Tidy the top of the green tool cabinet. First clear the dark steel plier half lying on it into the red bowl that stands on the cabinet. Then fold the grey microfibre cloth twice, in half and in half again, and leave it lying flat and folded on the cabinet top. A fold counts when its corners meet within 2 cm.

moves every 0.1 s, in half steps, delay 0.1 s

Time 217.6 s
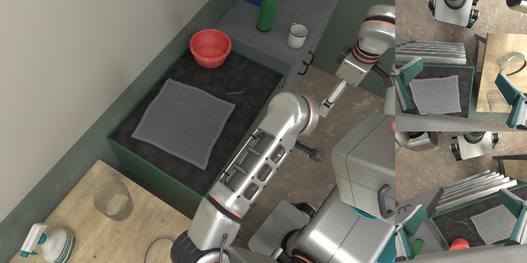C560 R600685386500600500433500425144e659661429 L548696338500600500433500426144e503666275

hold
R499502503500502500500
R496506506500506500494
R493516517500514500500
R487528528500522500494
R481540540500532500500
R477548549500540500494
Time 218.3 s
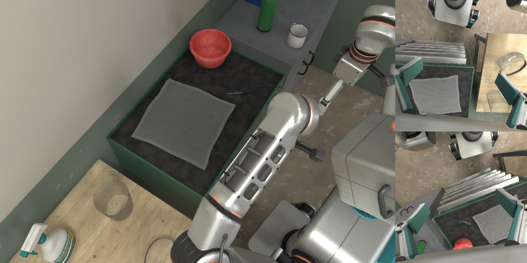C560 R599687388500600500429500430132e659662431 L548696338500600500433500426144e503666275

R475554554500544500500
R473556555500546500494
R474556557500548500500
R474556557500548500494
R473556555500548500500
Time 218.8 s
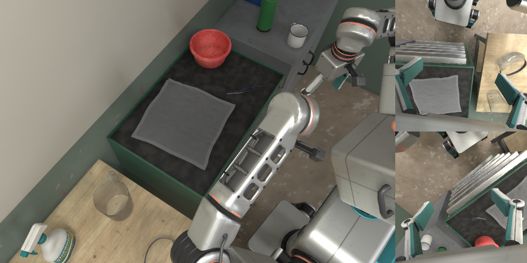C560 R594698399501600500411500454120e658670438 L548696338500600500433500426144e503666275

R475554554500548500494
R475554554500548500500
R475552554500548500494
R475552554501548502500
R474552552501548502494
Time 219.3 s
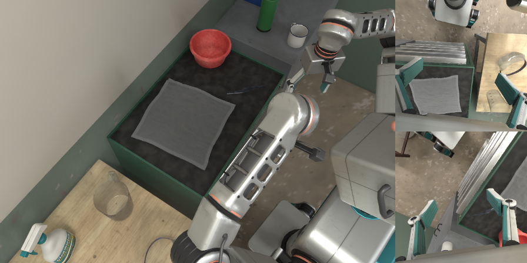C560 R589709410501600499401501486103e657678445 L548696338500600500433500426144e503666275

R474554552502548499500
R474554552500548500494
R475554554500548500500
R475552554501546502494e489544523
R477552553500546500500e491544522
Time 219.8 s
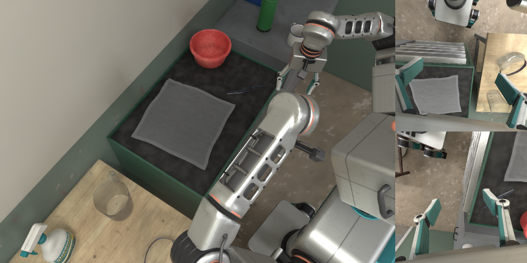C560 R583720421500600499402501520091e656686449 L548696338500600500433500426144e503666275

R476552551500548500494
R475554554500548500500
R475554554503548501495
R475554554503548501500
R474552552502548499494
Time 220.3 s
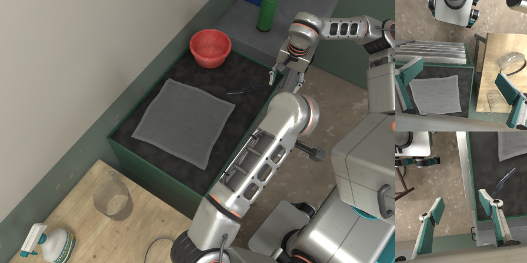C560 R578730431500600499414501551074e654694453 L548696338500600500433500426144e503666275

R474552552500548500500
R474552552500548500494
R475554554501548502500
R475554554501548502494
R474558557500546500500
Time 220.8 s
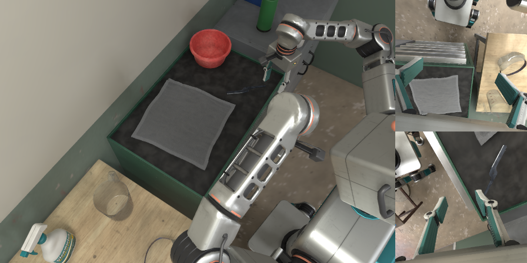C560 R573741442500600499436501577062e652701456 L548696338500600500433500426144e503666275

R471560560500546500494
R469566566502548499500
R467570571503548501495
R466570569503546501500
R469566566501540502500
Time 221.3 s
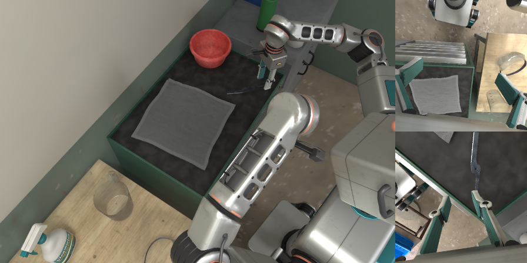C560 R567753455501600499465501594045e648709458 L548696338500600500433500426144e503666275

R476552551500532500500
R483538539500524500500
R489522523
R494512512503508501500
hold
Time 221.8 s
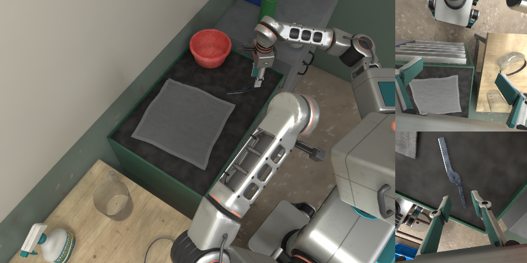C560 R562764465501600499487501599045e644715458 L548696338500600500433500426144e503666275

hold
hold
R500502500
R499510498
R499520498
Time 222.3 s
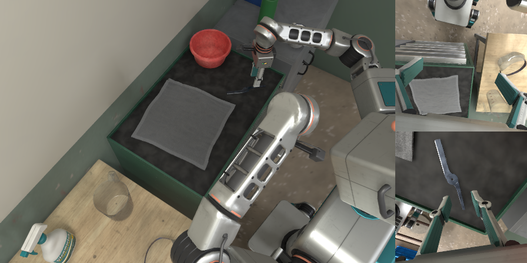C560 R562764465500600500488500599045e644715458 L548696338500600500433500426144e503666275

R498536496
R496548495
R496548495
R498542496e502530504
R499530498e504524503
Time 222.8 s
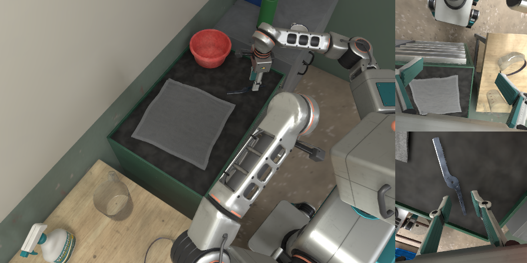C560 R561771464500600500488500599045e644719459 L548696338500600500433500426144e503666275

R500520500e501520502
R500512500e501510502
hold
hold
hold
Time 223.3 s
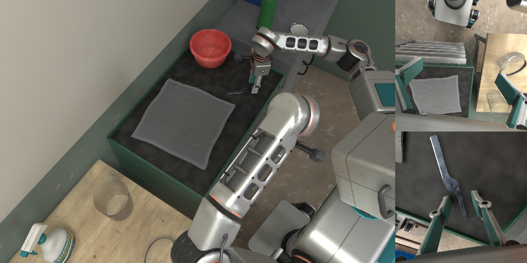C560 R561775464500600500488500599045e644722459 L548696338500600500433500426144e503666275

hold
R500504500500500500490
R500504500500500500490
R500504500500500500490
hold
R500504500500500500464
hold
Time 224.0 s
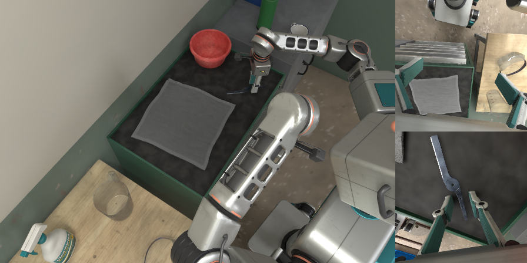C560 R561775464500600500488500599036e644722459 L548696338500600500433500426144e503666275

hold
hold
R498494501
R497484504
R489466510500506504500
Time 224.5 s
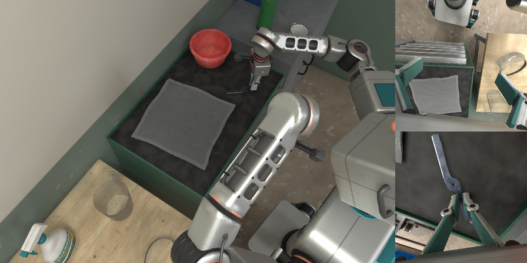C560 R561775464500600500488500599010e644723459 L548696338500600500433500426144e503666275

R480450518499512507500
R466436532500520513500
R456432543500526518500
R447438552500532522500
R442444554500538524500
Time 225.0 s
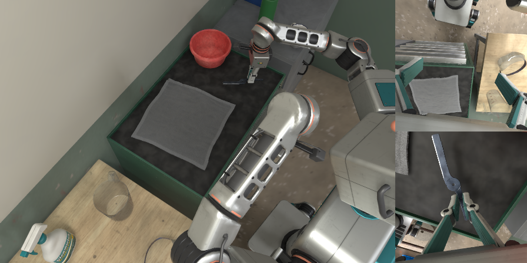C560 R557766469494600500498500600010e642719458 L548696338500600500433500426144e503666275

R439450558503540525500
R437454559506542526500
R438456561508542525500
R439458562508542527500
R435458564510542526500
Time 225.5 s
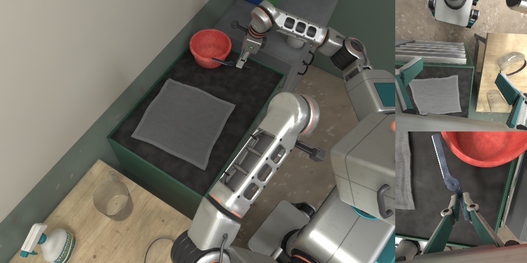C560 R544755480478597505525500597010e636717457 L548696338500600500433500426144e503666275

R431462568512542525500
R425464571514542524500
R423470576516542524500
R426474573515538522500
R432478568513534518500
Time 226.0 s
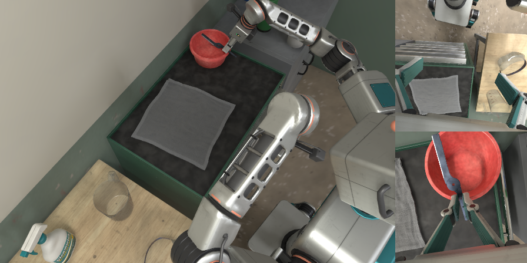C560 R530748494466592520552500585010e627716453 L548696338500600500433500426144e503666275

R447482552511526515500
R464486535510518511500
R481492520
R492496511
hold
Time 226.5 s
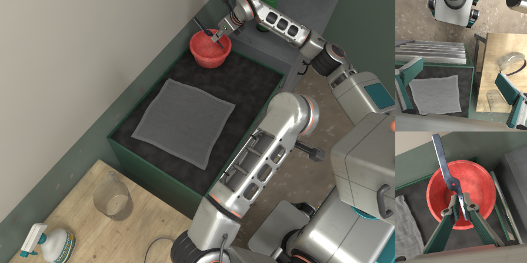C560 R520744504462587533566500575010e617715448 L548696338500600500433500426144e503666275

hold
hold
hold
R500510500
R498522501
R499548503500502500500e504536509
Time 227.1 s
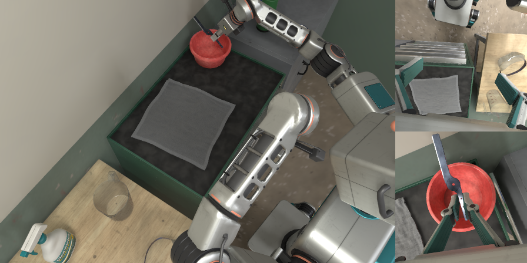C560 R520744504462586533566500575010e616715447 L548696338500600500433500426144e503666275

R497570504
R497588504
R497590504
R496580502
R498564501
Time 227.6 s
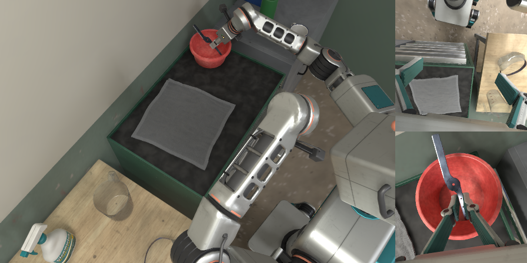C560 R519758505462586534567500574010e618724450 L548696338500600500433500426144e503666275

R498542501
R500526500
R500512500
R500506500500500500518
hold
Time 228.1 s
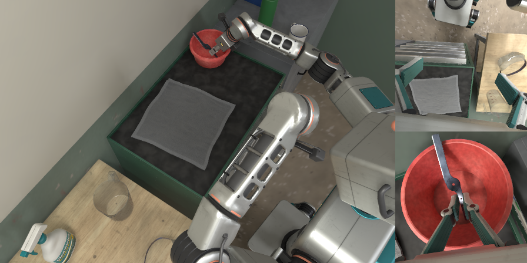C560 R519767505462586534567500574010e619729450 L548696338500600500433500426144e503666275

R500502500
hold
hold
hold
hold
hold
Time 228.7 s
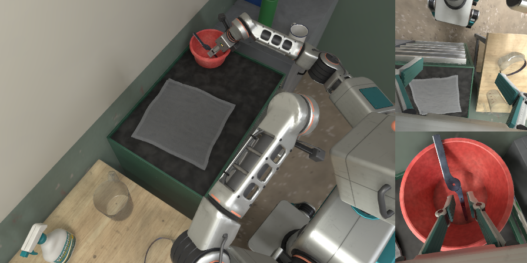C560 R519767505462586534567500574028e619730450 L548696338500600500433500426144e503666275

R502494499 L492506506501500502500
R502486499 L479512512502498504490
R503474496 L459526526504496505500
R505464496 L438538538508494507480
R506452493 L417552553509494509500
R505444491 L401560562510492513489
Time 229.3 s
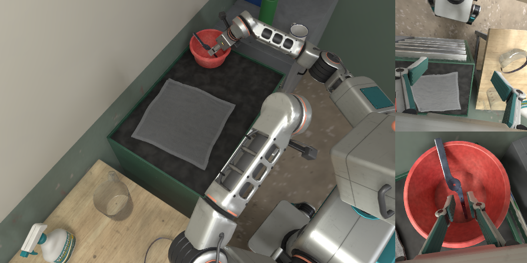C560 R519764505462586534567500574028e619728451 L543700341498600502435500424125e501667275

R502438486500498500500 L393566569511492515500
R496438482503498501500 L389568570512492516488
R484444472503496501500 L388568571512490516500
R473456462504494503500 L388568571513490518488
R460468453504490505500 L388570571513490518500
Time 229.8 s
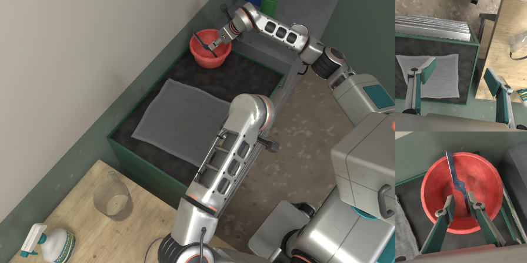C560 R519752502461586534566500575028e620722450 L522713355488599509439500421102e495675277

R450478446506488508500 L388570571513490518489e469550519
R439486438507486510500 L389568573513490518500
R432494432507486510500e476522487 L388568571513490518488
R426500429508484512500e472522487 L388568571513490518500
R426502429508484512500e476512487 L388568571513492518488
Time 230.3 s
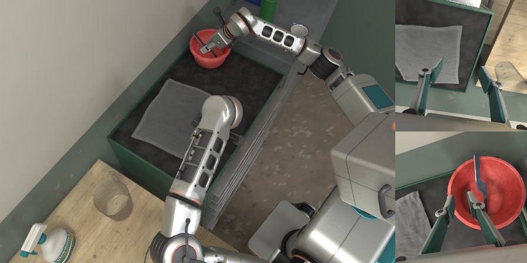C560 R509747490454582534560500580028e616721448 L499727369476596515445499417071e490684281

R424502430508482512500e475506485 L389570573513492518500
R427504431508484512500 L389568573513490518489
R429510430506484513500 L388568571511490519500
R432520432505486511500 L388568571511490519491
R435528438504488509500 L389566570510492517500
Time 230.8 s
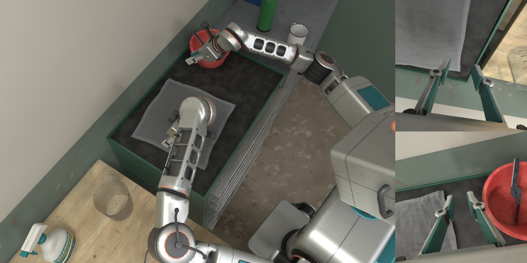C560 R494748476444576533551500586028e610724445 L477741383464591520451500413049e486694288

R441536442504490509500 L393566569510492517493
R447542450503492507500 L395564568510492515500
R455546457503492505500 L399562566507494514494
R462544463502494504500 L408556562506494513500
R468538469502496504500e485512487 L418548552506496513500
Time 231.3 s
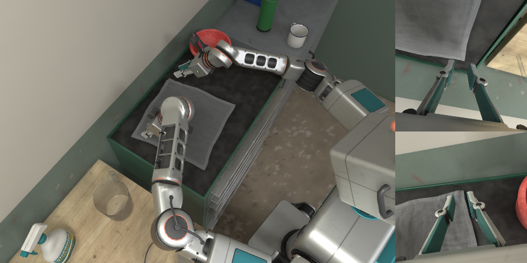C560 R482755465438572531544500590028e605730441 L455754397454586523456500410028e486704298

R477530475e491506491 L439538540507496510500
R483520484501498502500 L458526529
R491512491 L476514516
hold
hold
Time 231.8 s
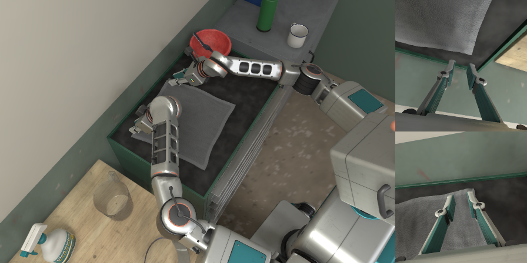C560 R478761460436571530542500591028e602732439 L443761404449582524458500409027e488711305

hold
hold
R492504506 L496504502
R482510513 L494508505
R466520525 L488520508
R452530534 L485530510
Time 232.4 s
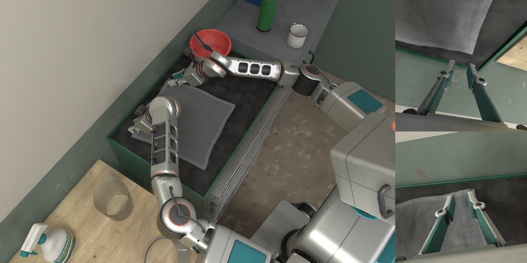C560 R476762461436571530542500591028e601732438 L442762405448582524458500409028e488712306

R453540536 L483540510e501532511
R461548530 L486546509501502502500e496536506
R475548518501502502500 L492546506
R489542510 L497540504
R495532504 L498530501500500500500
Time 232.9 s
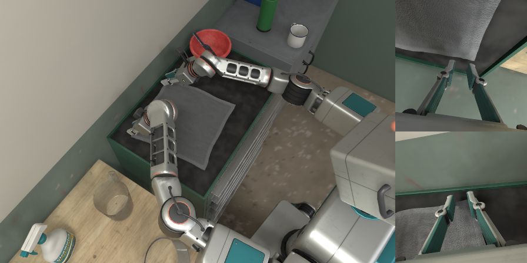C560 R468770467436571530542500591028e591733427 L439770407448582525457500410028e488717308

R498520501 L500520500
R497510499500500500497 L501512502500500500497
R497510495500500500490 L501508506500500500490
R494510492 L502508508
R494510492500500500490 L502508510499500498491
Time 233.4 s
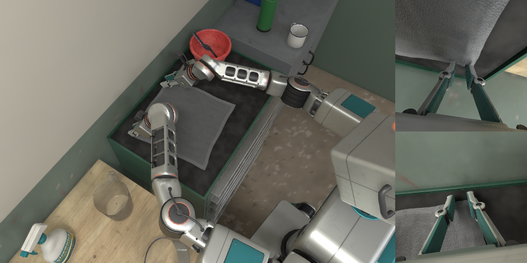C560 R468773467436570530543500590025e591735427 L439773407448582525457500410018e488719308

R494508492499500498491 L502508510
R493510490 L501508511
R494508492499500498497
L500508504
hold
